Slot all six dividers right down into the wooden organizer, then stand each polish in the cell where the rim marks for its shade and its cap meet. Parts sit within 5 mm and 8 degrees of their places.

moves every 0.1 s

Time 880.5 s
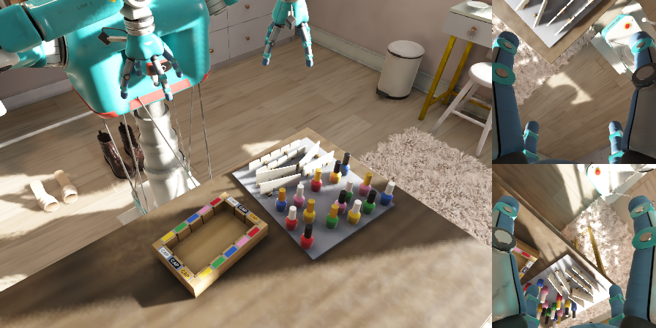C543 R445606438499600500577501564126t500427623i572500623m500572623r428500623e388563398 L527597461501600500423501436126t500573623i573500623m500427623r427500623e539557532

R499499501t500501500i499500500m500499500r501500500 L499499501
Rt500502500i497500501m500497501r503500501
Rt500519505i484500504m500484504r516500504
Rt500524506
Rt500524505i484500504m500484504r516500504
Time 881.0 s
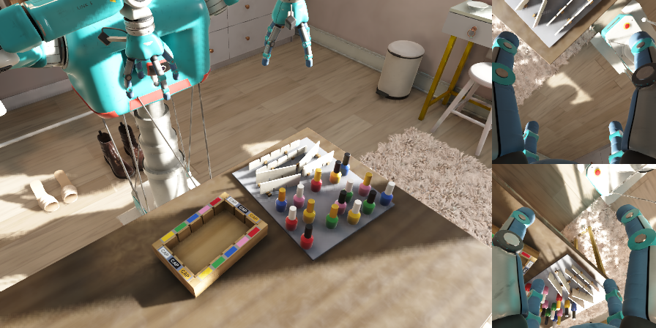C543 R445606438499600500577501564100t500446628i560500627m500560627r440500627e388563398 L527598461500600500423501436126t500573623i573500623m500427623r427500623e539557532

Rt500525502i484500502m500484502r516500502
Rt500525499i484500501m500484501r516500501
Rt500525498i484500501m500484501r516500501
Rt500522495i484500499m500484499r516500499
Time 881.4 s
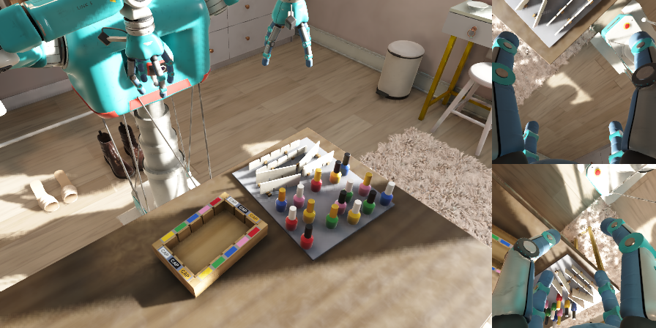C543 R445606438499600500577501564054t500475628i542500628m500542628r458500628e388563398 L527598461500600500423500436126t500573623i573500623m500427623r427500623e539557532

Rt500517495i484500499m500484499r516500499
Ri485500498m500485498r515500498
Ri486500498m500486498r514500498
Ri487500497m500487497r513500497
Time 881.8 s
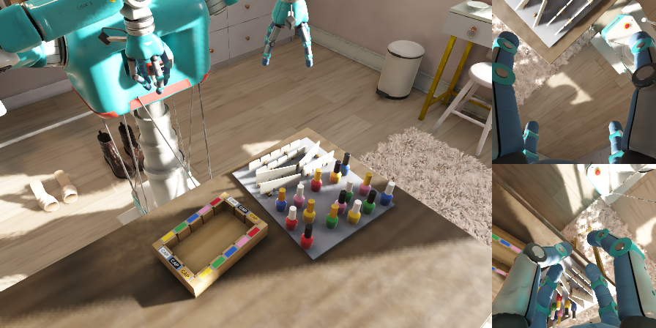C543 R445606438499600500577501564024t500488624i525500627m500525627r475500627e388563398 L527598461500600500423500436126t500573623i573500623m500427623r427500623e539557532

Ri488500497m500488497r512500497
Ri489500497m500489497r511500497
Ri492500498m500492498r508500498
R499497501
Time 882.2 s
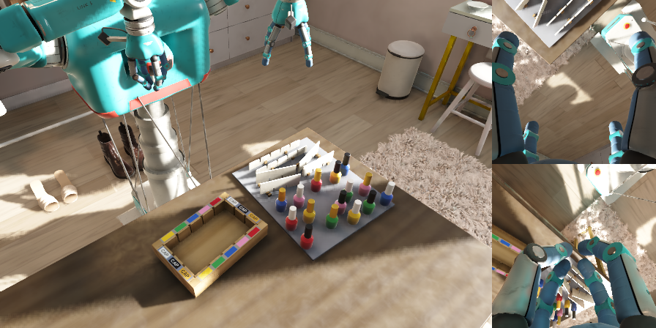C543 R445606438499600500577501564012t500488624i514500624m500514624r486500624e388563398 L527598461500600500423500436126t500573623i573500623m500427623r427500623e539557532

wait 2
Ri499500500m500499500r501500500
hold
B500500501
B500500505
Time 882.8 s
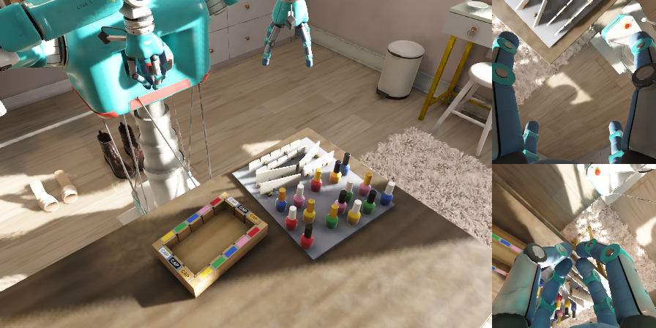C543 R445605438499600500577501564010t500488624i512500623m500512623r488500623e388563398 L527598461500600500423500436126t500573623i573500623m500427623r427500623e539557532

B500500514
B501500525
L500498502 B501501535
B501502542
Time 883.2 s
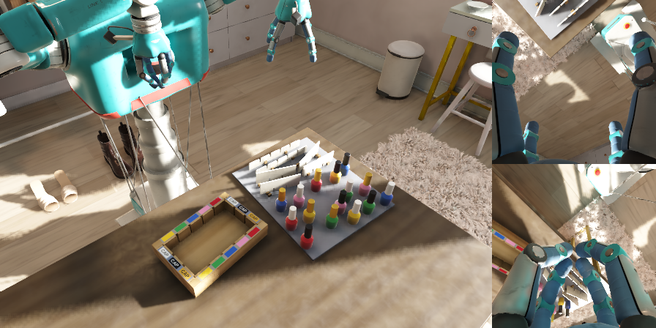C543 R450605440499600500573501569010t500489624i512500623m500512623r488500623e395563396 L530597468501600500427501431126t500573623i573500623m500427623r427500623e538557539

R501499501 L500499501 B502503549
B503505556
L501499501 B502507562
B502509566
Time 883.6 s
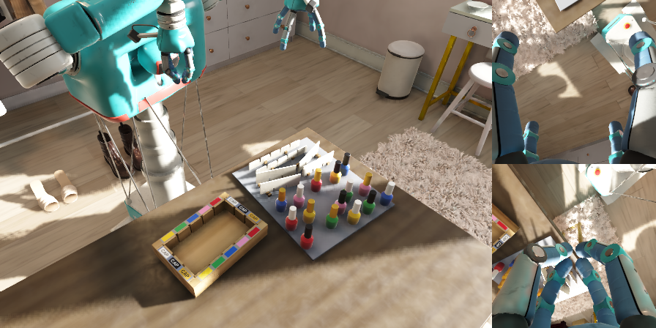C543 R463605445499600500560501580010t500489624i512500623m500512623r488500623e417563392 L537597486500600500440500420126t500573623i573500623m500427623r427500623e533557558

B503512569
B504514573
B504517574
B505519575
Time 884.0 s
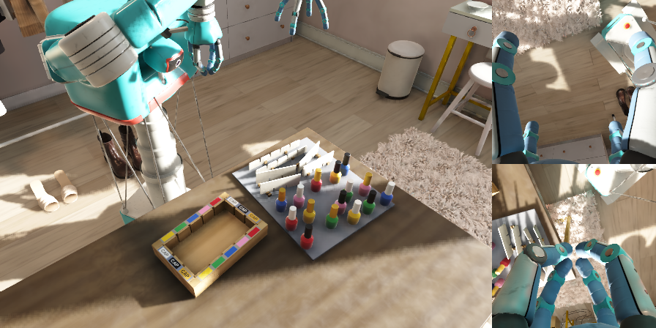C543 R478605455499600500540501592010t500489624i512500623m500512623r488500623e445563394 L541597512500600500460500408126t500573623i573500623m500427623r427500623e521557581

B506522575
R501499501 B506525571
B506527565
B506530561
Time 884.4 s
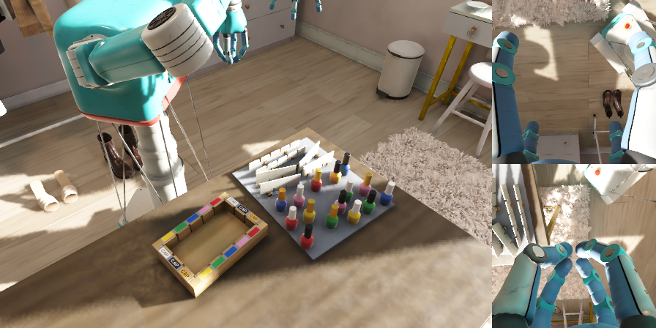C543 R493605471499600499516501599010t500489624i512500623m500512623r488500623e477563402 L539597541500600500484501401126t500573623i573500623m500427623r427500623e502557603

L500499501 B506533551
B506535542
L500499499 B505537535
B503539528
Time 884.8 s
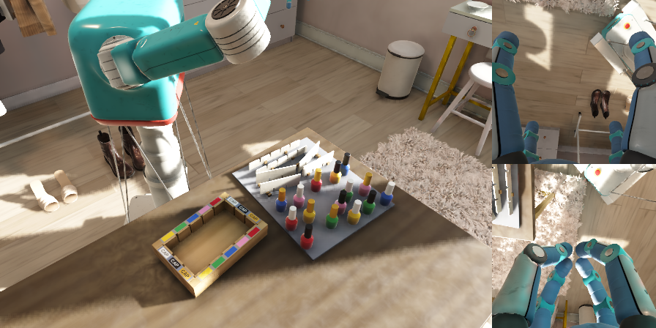C543 R503605484500600499496501600010t500489624i512500623m500512623r488500623e501563414 L534597563500600500504500400126t500573623i573500623m500427623r427500623e486557616

B502541520
L499498499 B502543519
B501544513
B500546498
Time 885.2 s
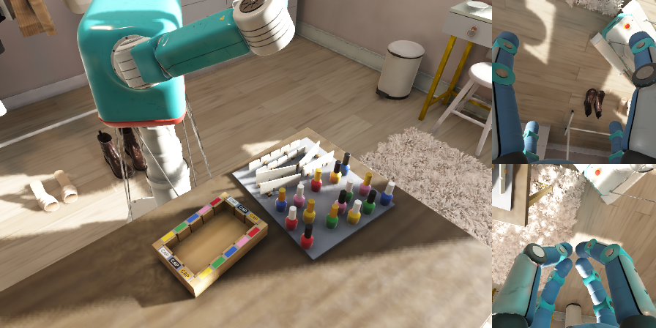C543 R507605491500600499487501599010t500489624i512500623m500512623r488500623e511563421 L531597573500600500513500401126t500573623i573500623m500427623r427500623e478557620

B500546492
R497498498 L497497498 B504546487
B511545472
R501500500 L502500500 B520545447
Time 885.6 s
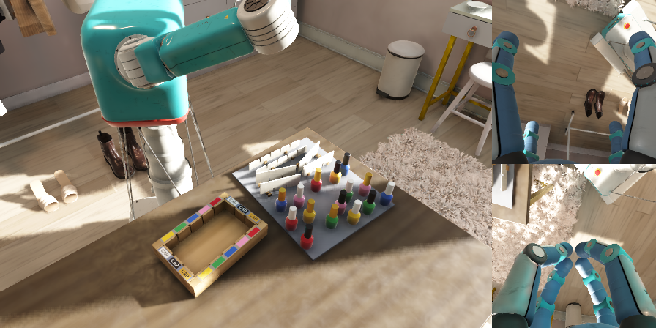C543 R509605492500600499487501599010t500489624i512500623m500512623r488500623e514563421 L534597573501600500513500401126t500573623i573500623m500427623r427500623e481557621

L503501497 B527543425
L502499497 B532541411
B536537405
L500499500 B538534401
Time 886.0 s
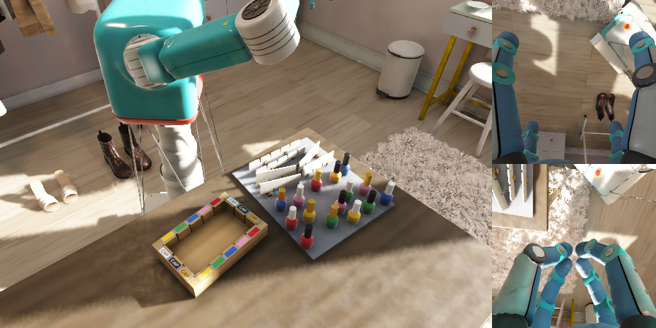C543 R519605480500600499503501600010t500489624i512500623m500512623r488500623e512563410 L556597556500600500497500400126t500573623i573500623m500427623r427500623e512557612

R501499498 B538531400
L499499499 B536528406
B531524417
B526522428
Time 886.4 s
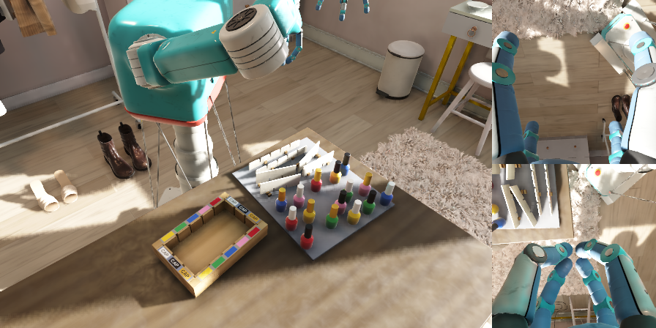C543 R526605465499600499522501597010t500489624i512500623m500512623r488500623e504563398 L577598532500600501477501403126t500573623i573500623m500427623r427500623e545557596

R499499501 B519520442
B510519457
hold
L496497501
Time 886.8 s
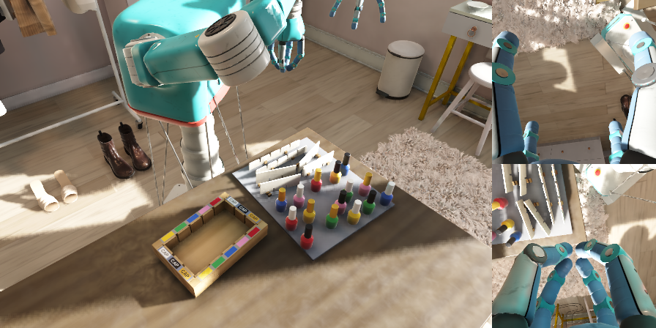C543 R525605457499600500533501594010t500489624i512500623m500512623r488500623e496563393 L583598518500600501467501406126t500573623i573500623m500427623r427500623e558557585

hold
R501499501
hold
hold
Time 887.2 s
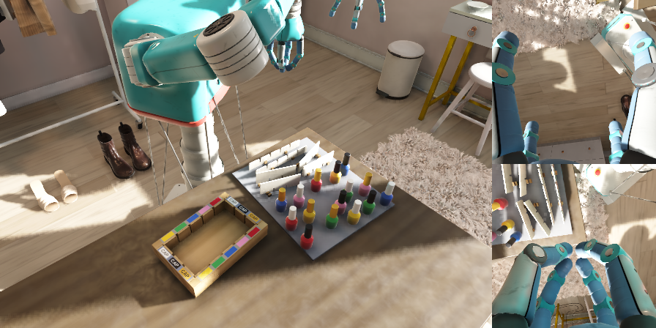C543 R525605457499600500533501594010t500489624i512500623m500512623r488500623e496563393 L583598519500600500467501406126t500573623i573500623m500427623r427500623e557557586

hold
hold
hold
R499503496t500499500i501500500m500501500r499500500 B500500500
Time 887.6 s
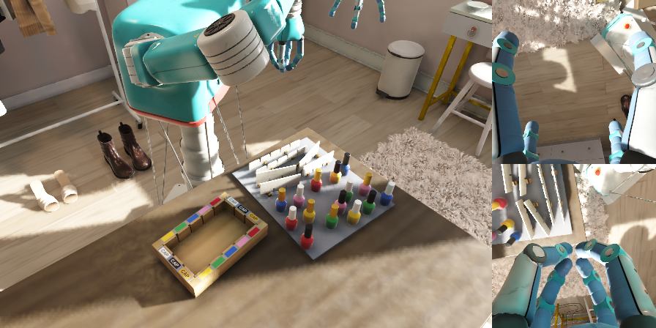C543 R525605458499600500533501594010t500489624i512500623m500512623r488500623e497563393 L583598519500600500467501406126t500573623i573500623m500427623r427500623e557557586

R500509491500499500500t500496500i504500500m500504500r496500500
R501516484500498500500
R503522479500497500500
R503525479500497500500
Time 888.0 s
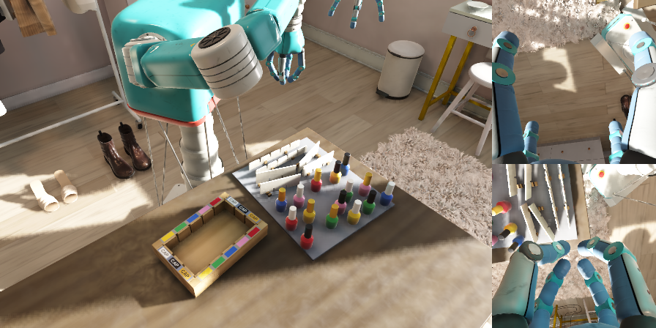C543 R525612451499600499530501595016t500485624i515500623m500515623r485500623e494568388 L583598519500600500467500406126t500573623i573500623m500427623r427500623e557557586

R502525481500497499500
R501526482500497499500
R501528483500497500500
R502529485500498500500
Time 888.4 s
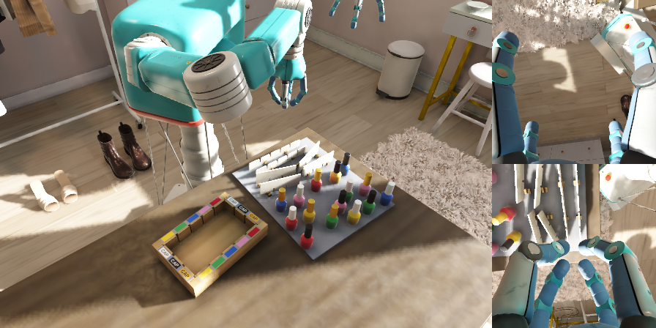C543 R526624443500600500526500597017t500485624i516500623m500516623r484500623e490576382 L583597519500600500467500406126t500573623i573500623m500427623r427500623e557557586

R502529487500498499500
R501530489500497499500
R500530491500497500500e495514493
R500528493500497500500
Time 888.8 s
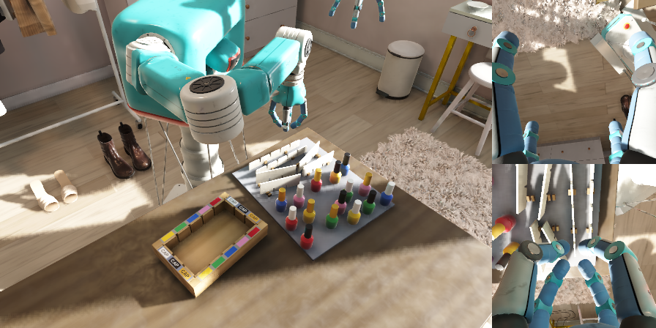C543 R527638438500600500522500598017t500485624i516500623m500516623r484500623e488583379 L583597519500600500467500406126t500573623i573500623m500427623r427500623e557557586

R500524496 L499499500
R500521498500498499500
R499519499
R499517499
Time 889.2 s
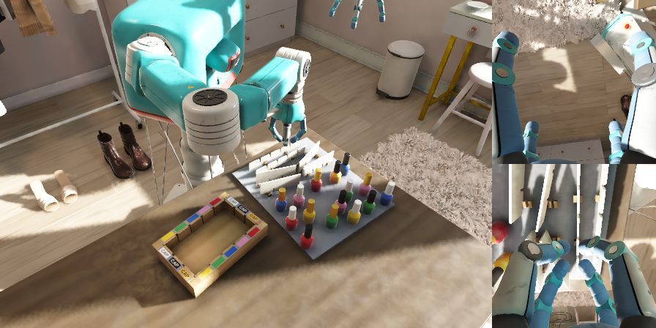C543 R527648437500600500519500598017t500485624i516500623m500516623r484500623e487588377 L583598519500600500467500406126t500573623i573500623m500427623r427500623e557557586

R499517500500500500500
R499515500
R500512500
R500506500
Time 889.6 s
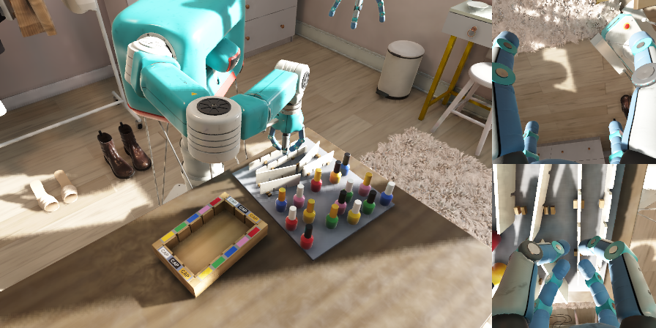C543 R527655437500600500519500598017t500485624i516500623m500516623r484500623e488593377 L583598519500600500467500406126t500573623i573500623m500427623r427500623e557557586

hold
hold
R497502501
R495506502500499501500
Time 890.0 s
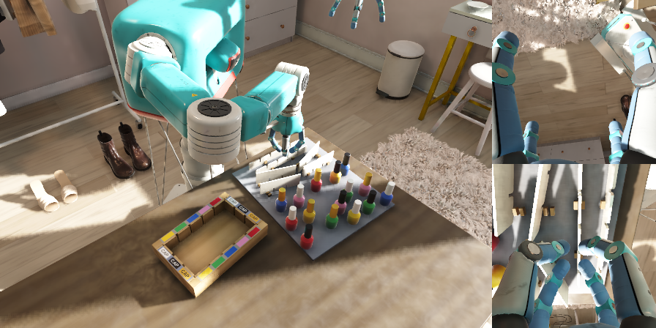C543 R527657437500600500519500598017t500485624i516500623m500516623r484500623e487593377 L583598519500600500467500406126t500573623i573500623m500427623r427500623e557557586

R495508503499499501500 L499498501
R496508503
R497508502
R498507500
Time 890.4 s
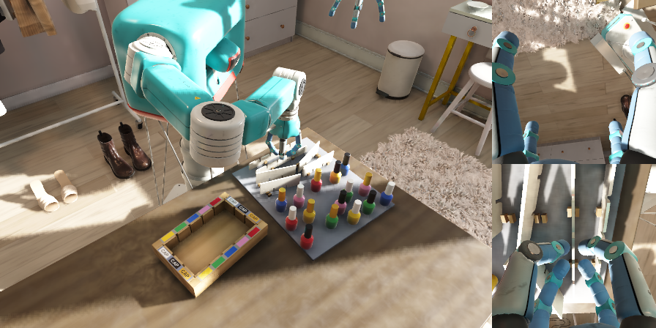C543 R525661438499600499518501598017t500485624i516500623m500516623r484500623e488596378 L583597519500600500467500406126t500573623i573500623m500427623r427500623e557557586

R500507500
R500508500
R499508500
R499507500
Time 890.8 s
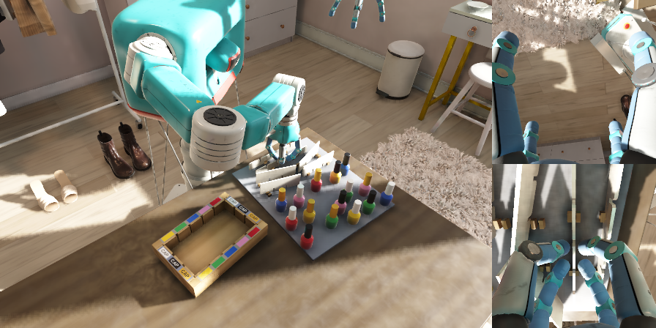C543 R525665437499600499518501598017t500485624i516500623m500516623r484500623e488598378 L583597519500600500467500406126t500573623i573500623m500427623r427500623e557557586

R499504501
hold
hold
hold
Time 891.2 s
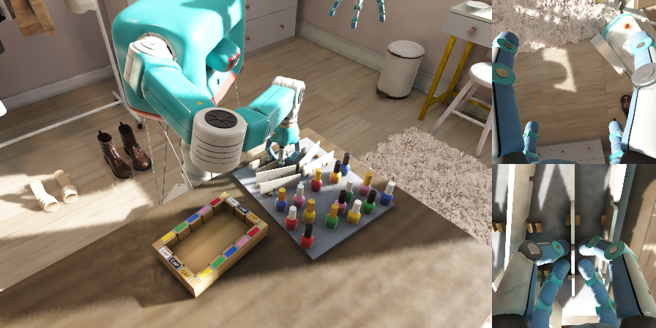C543 R525666438499600499518501598017t500485624i516500623m500516623r484500623e489599378 L583597519500600500467500406126t500573623i573500623m500427623r427500623e557557586

Rt500506500i495500500m500495500r505500500
hold
Rt500506500i495500500m500495500r505500500
Rt500506500i494500500m500494500r506500500
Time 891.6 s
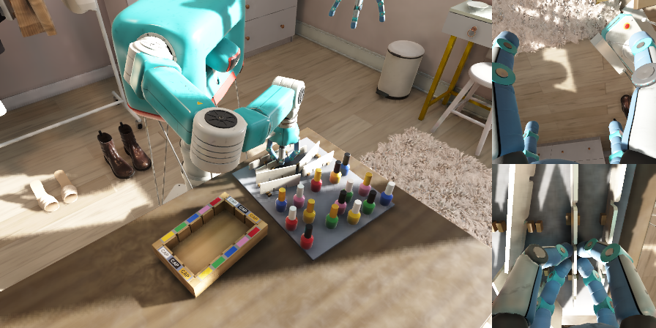C543 R525666438499600499518501598008t500490624i512500623m500512623r488500623e489599378 L583597519500600500467500406126t500573623i573500623m500427623r427500623e557557586

Rt500506500i494500500m500494500r506500500
Rt500501499i498500499m500496499r506500499
Rt500505497i494500497m500494497r506500497
Rt500512492i484500490m500484490r515500490
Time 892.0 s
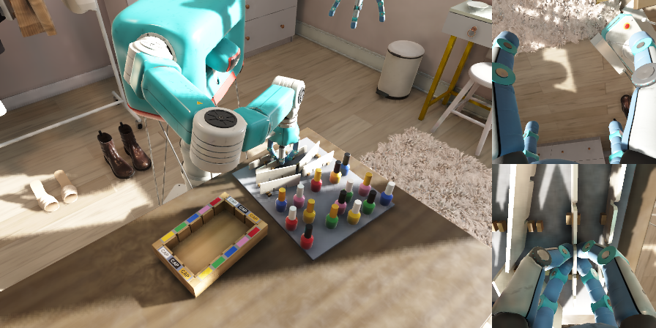C543 R525666438499600499518501598005t500491624i510500624m500510624r491500624e488599378 L583597519500600500467500406126t500573623i573500623m500427623r427500623e557557586

Rt500519488i476500483m500476483r523500483
Rt500520487i474500481m500474481r525500481
R499496500i475500482r524500482
R499491501i476500483m500476483
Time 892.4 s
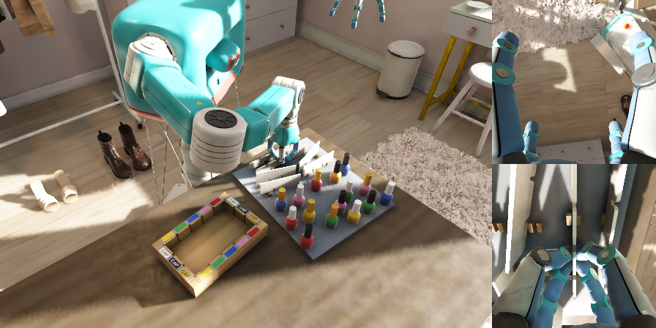C543 R525666437499600499518501598001t500493623i508500623m500508623r493500623e488599378 L583597519500600500467500406126t500573623i573500623m500427623r427500623e557557586

R497482498t500518488
R494473493500499500500
R486470482500498500500
R475474467500497500500e459476478 Le500500500
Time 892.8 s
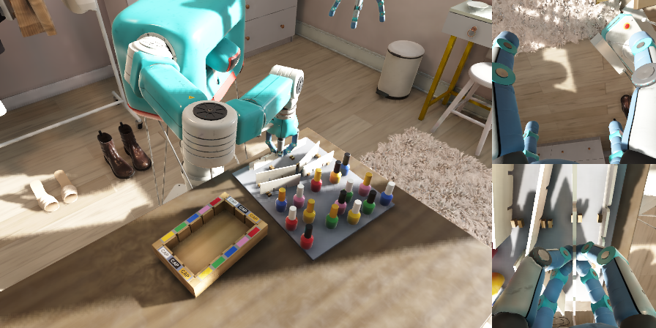C543 R522656434499600499517501599001t500493623i508500623m500508623r493500623e484592375 L583597519500600500467500406126t500573623i573500623m500427623r427500623e557557586

R467483456500496500500
R465491452500496500500
R465496451500496500500
R464498450500496500500
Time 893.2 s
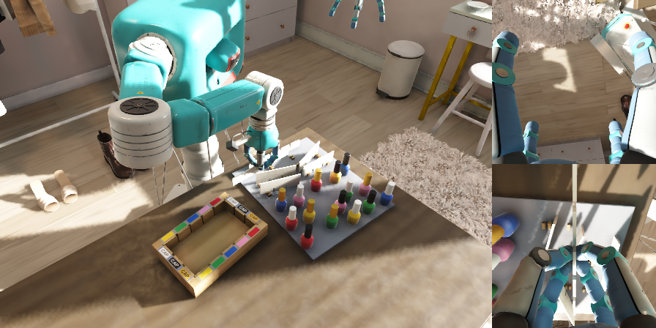C543 R507652414500600499511501599001t500493623i508500623m500508623r493500623e456584366 L583597519500600500467500406126t500573623i573500623m500427623r427500623e557557586

R464499451500496500500
R464499451500496500500
R464499451499496500500
R464499450499496500500
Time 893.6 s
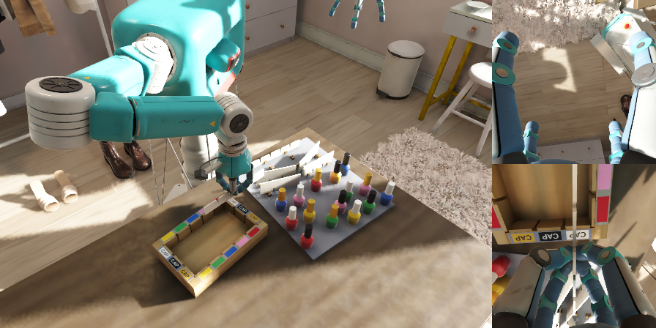C543 R491652393500600499505501600001t500493623i508500623m500508623r493500623e428575369 L583597519500600500467500406126t500573623i573500623m500427623r427500623e557557586

R466500453499496500500
R469502458500496500500
R477505469
R487508482
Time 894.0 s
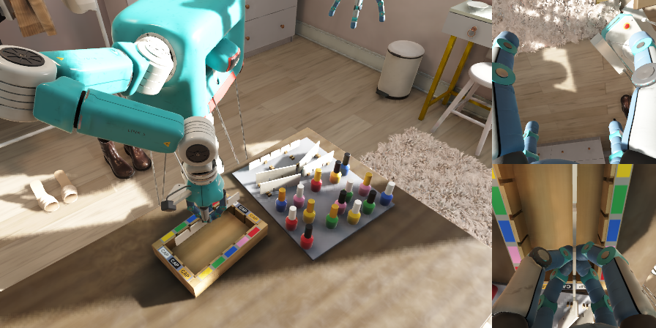C543 R478653376499600500500500600001t500493623i508500623m500508623r493500623e413568376 L583597519500600500467500406126t500573623i573500623m500427623r427500623e557557586

R494507493499499500500
R498503498
hold
hold
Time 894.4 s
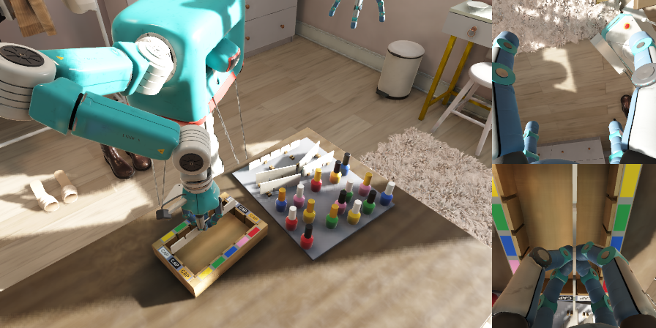C543 R476655374499600499499501600001t500493623i508500623m500508623r493500623e413568377 L583597519500600500467500406126t500573623i573500623m500427623r427500623e557557586

hold
hold
R501499501
hold
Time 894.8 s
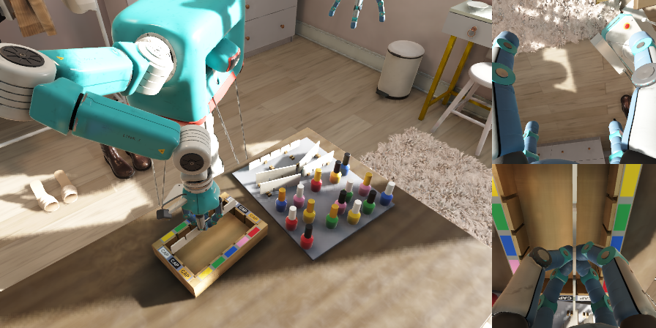C543 R477655374499600499499501600001t500493623i508500623m500508623r493500623e413568376 L583597519500600500467500406126t500573623i573500623m500427623r427500623e557557586

hold
hold
R499500501502500500500i476499484r524499482
R498501502504500500500
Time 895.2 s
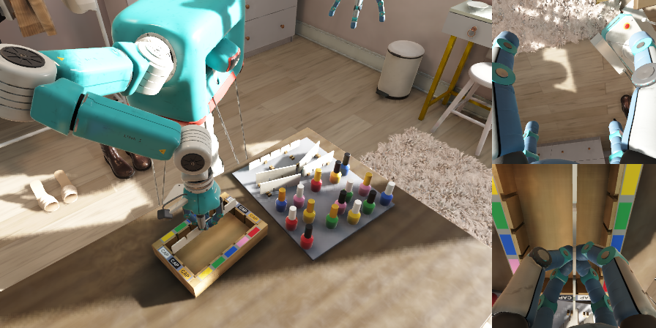C543 R477655374499600500499500600001t500493623i508500623m500508623r493500623e414568376 L583597519500600500467500406126t500573623i573500623m500427623r427500623e557557586

R498503501i476499484r524499482
R499504501501500500500i476499483r524499482
R499504500i476499483r524499482
R498503499i476499483r524499482
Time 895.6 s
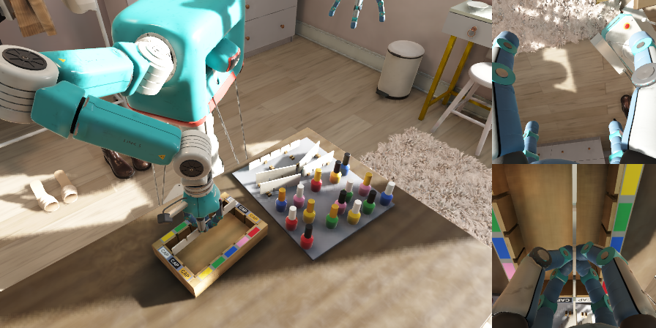C543 R476657375499600503499497600001t500493623i508500623m500508623r493500623e414569376 L583597519500600500467500406126t500573623i573500623m500427623r427500623e557557586

R498502500500500501500i476499483r524499482
R499503500i476499483r524499482
R500506500499500501500i476499483r524499482
R500509501498500501500i476499483r524499482
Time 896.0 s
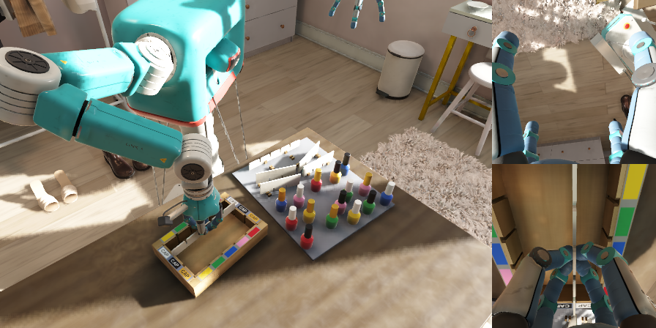C543 R476659375498600502499498600001t500493623i508500623m500508623r493500623e415569375 L583597519500600500467500406126t500573623i573500623m500427623r427500623e557557586

R500510501i476499483r524499482
R500510501499500501500i476498483r524499482
R500509501i476498483r524498482
R500508500i476498483r524498482
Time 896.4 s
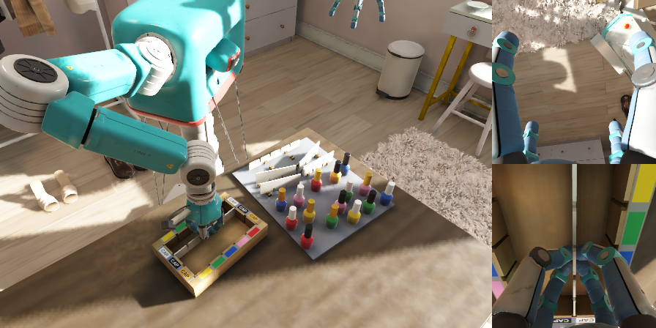C543 R476664375496600501499499600001t500493623i508500623m500508623r493500623e418571373 L583597519500600500467500406126t500573623i573500623m500427623r427500623e557557586

Ri476498483r524498482
R499500500i476498483r524498482
Ri476498483r524498482
Ri476498483r524498482
Rt500514491i482499488m500481488r519499487
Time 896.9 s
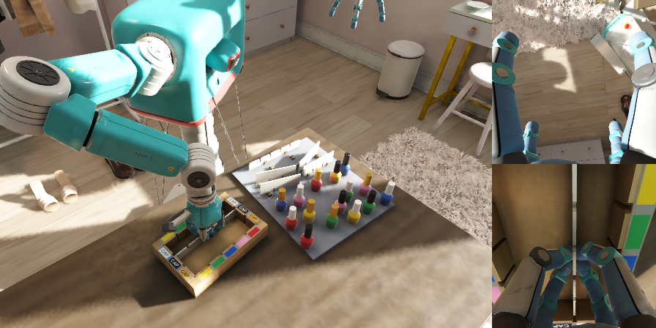C543 R476665375497600501499499600001t500493623i508500623m500508623r493500623e418572373 L583597519500600500467500406126t500573623i573500623m500427623r427500623e557557586

Rt500505498i493499497m500493497r507499497
Rt500499500i501500500m500501500r499500500
Rt500498500i502500500m500502500r498500500
Rt500497499i503500499m500503499r497500499
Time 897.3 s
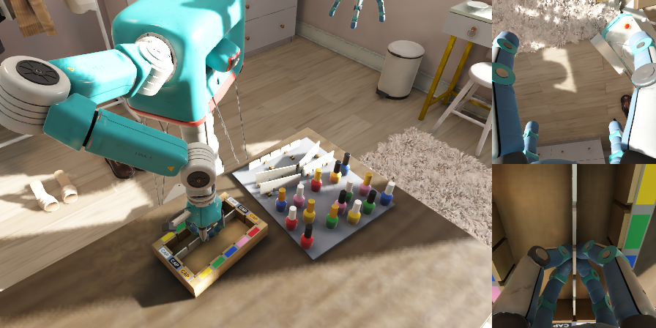C543 R476665375497600501499499600005t500491624i510500623m500510623r491500623e418572373 L583597519500600500467500406126t500573623i573500623m500427623r427500623e557557586

Rt500496499i504500499m500504499r496500499
Rt500493500i507500500m500507500r493500500
Rt500493500i507500500m500507500r492500500
Rt500496500i504500501m500503501r496500501
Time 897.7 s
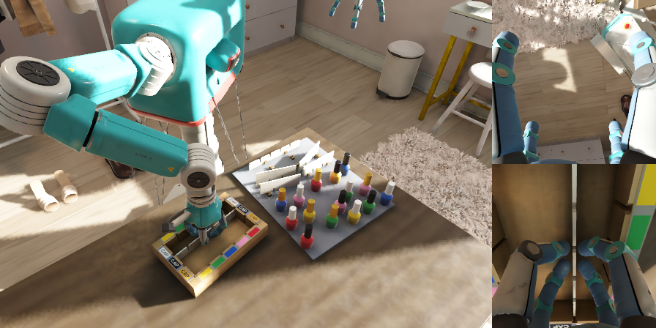C543 R476666375497600501499499600018t500484623i516500623m500516623r485500622e418572373 L583597519500600500467500406126t500573623i573500623m500427623r427500623e557557586

Rt500499500i501500501
R500498500t500501500
R500492500i499500500r501500500
R501485502
R505477508500501500500
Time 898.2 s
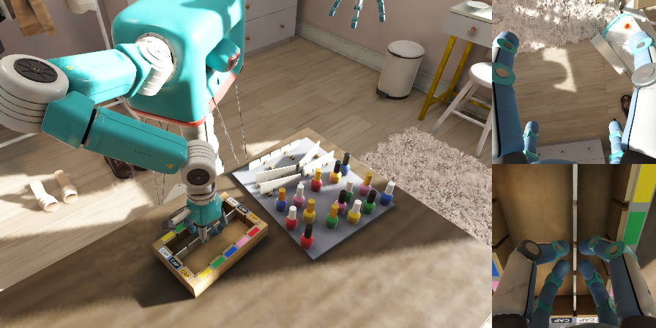C543 R477663375497600501499499600018t500485623i516500623m500516623r484500623e417571374 L583597519500600500467501406126t500573623i573500623m500427623r427500623e557557586

R510473517500502500500
R520477532500502500500
R529485544500503500500
R533493550500504499500
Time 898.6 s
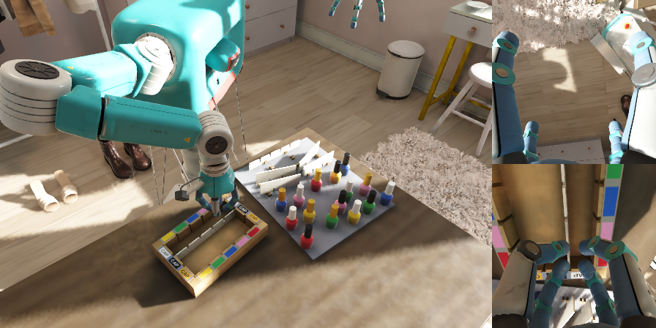C543 R485654387497600500503500600017t500485623i516500623m500516623r484500623e422573371 L583597519500600500467501406126t500573623i573500623m500427623r427500623e557557586

R533497553500504499500e552521485
R532498553500504500500e561521489
R532498554500504500500e566521494
R530500553500505499500e567520502
